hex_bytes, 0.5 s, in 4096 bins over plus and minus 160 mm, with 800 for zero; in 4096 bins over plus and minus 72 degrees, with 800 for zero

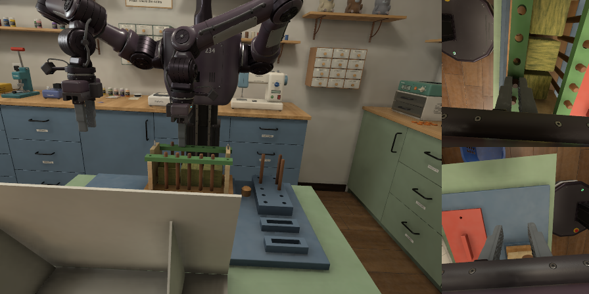R -353 196 692, 0 100 0, 2 0 100, 36. L -104 252 752, 0 100 0, -2 0 -100, 9. Base. Camera 409, 2 33 94, 100 -5 0

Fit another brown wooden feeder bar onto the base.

800800800800800800AB28078067A6802804800C46800800800
